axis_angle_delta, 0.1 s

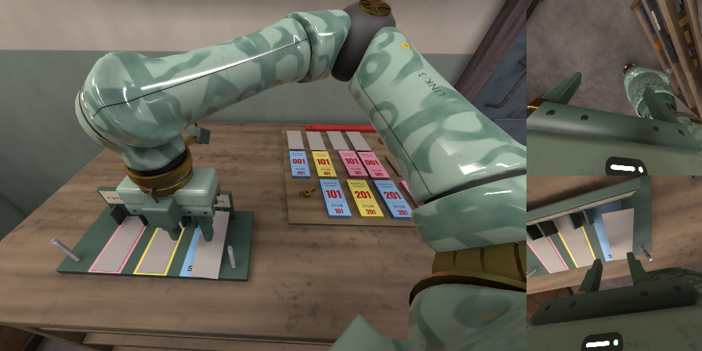R 416 -66 99, -1 -1 -100, -63 -77 1, 44. L 320 404 58, 0 0 -100, 0 -100 0, 110. Base. Head -37 41. Camera 200 -50 385, 60 -45 -66, -60 -80 0

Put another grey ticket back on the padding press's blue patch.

right position: 0.0 0.0 -0.1; rotation: 0.92 -0.35 0.17 0.4
left position: 0.0 0.0 0.0
base: 0.0 0.0 0.0
